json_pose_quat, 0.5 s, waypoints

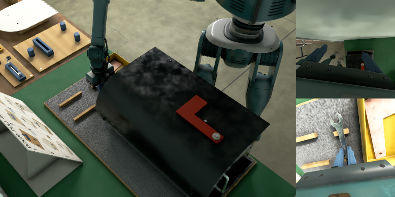R 276 -542 39, 0 -1 -100, -84 55 -1, 12. L 559 162 600, 13 31 -94, 66 -74 -16, 110. Base. Camera 1154 -137 1106, -63 -15 -77, -23 97 0
{"right": {"position": [0.276, -0.542, 0.039], "rotation": [0.001, -0.476, 0.880, -0.003], "gripper": 0.012}, "left": {"position": [0.559, 0.162, 0.600], "rotation": [0.126, -0.925, -0.341, -0.114], "gripper": 0.110}, "base": [0.000, 0.000, 0.000]}

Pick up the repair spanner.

{"right": {"position": [0.275, -0.542, 0.146], "rotation": [0.002, -0.539, 0.843, -0.004], "gripper": 0.000}}
